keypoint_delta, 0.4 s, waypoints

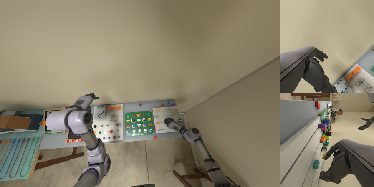R 261 879 161, -10 57 81, -99 -17 -1, 20, tips 15 22 125, 23 71 125, 5 43 74, -11 40 66, -27 38 60. L -290 556 178, -7 100 6, -5 5 -100, 96, tips 15 12 123, 26 -105 124, 5 -106 125, -16 -106 122, -40 -102 103. Base. Head -6 64. Camera 930, 0 90 43, 100 0 0

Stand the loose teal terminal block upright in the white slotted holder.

R499510500495499500506501500t501504499i500499500m500500500r500500500l500500499 L500500500t500500500l500500499 B500500500
